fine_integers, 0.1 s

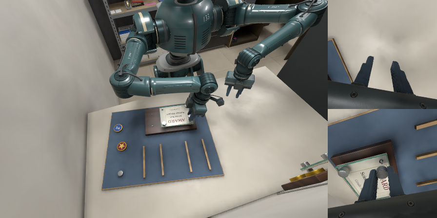R 413 -112 95, -5 -22 -97, 97 -23 0, 20. L 370 127 107, 0 -1 -100, 59 81 0, 35. Base. Camera 757 -296 685, -58 10 -81, 28 96 -8
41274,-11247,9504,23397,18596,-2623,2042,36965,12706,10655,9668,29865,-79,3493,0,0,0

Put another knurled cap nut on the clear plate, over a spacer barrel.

41330,-11223,9203,23402,18611,-2623,0,36984,12709,10627,9663,29867,-82,3493,-17,-1,-4
